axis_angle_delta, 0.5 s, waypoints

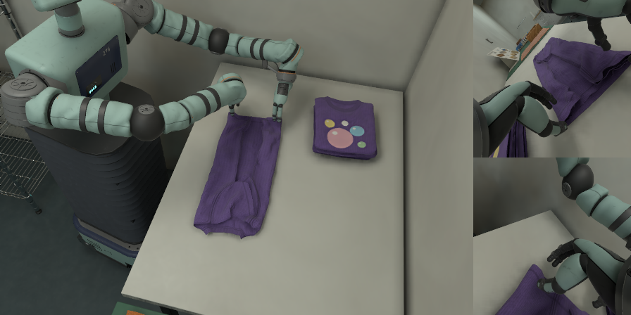R 434 220 44, 0 0 -100, -27 96 0, 35, tips 12 15 104, 18 63 105, 3 64 105. L 577 261 45, 0 0 -100, -27 96 0, 36, tips 12 -15 104, 18 -64 105, 3 -64 105. Base. Camera 872 -654 1018, -27 55 -79, 90 44 0

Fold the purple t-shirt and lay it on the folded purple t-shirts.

right position: -0.3 0.1 -2.7; rotation: -0.51 0.81 0.28 0.2; gripper: 3.6; thumb: 0.0 0.0 0.0; index: 0.0 0.0 0.0; middle: 0.0 0.0 0.0
left position: 0.2 -0.1 -2.8; rotation: 0.96 -0.25 -0.13 0.7; gripper: 3.6; thumb: 0.0 0.0 0.0; index: 0.0 0.1 0.0; middle: 0.0 0.0 0.0
base: 0.0 0.0 0.0
